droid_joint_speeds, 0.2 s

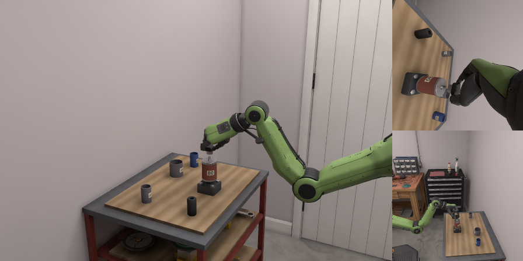R joints 53 4 95 -93 -57, 694 -229 180, 45 -56 -70, 78 63 0, 21, tips 15 21 124, 15 71 125, 6 45 63, -10 42 56. Torso joints 555. Base. Camera 362 970 647, 29 -91 -31, -95 -30 -1

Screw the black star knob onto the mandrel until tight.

[-0.06, -0.01, 0.00, 0.06, 0.00, 0.93, 0.000, 0.000, 0.000, 0.000, 0.000, 0.000, 0.000, 0.000, 0.000, 0.000, 0.000, 0.000, 0.000, 0.000, 0.000, 0.00]
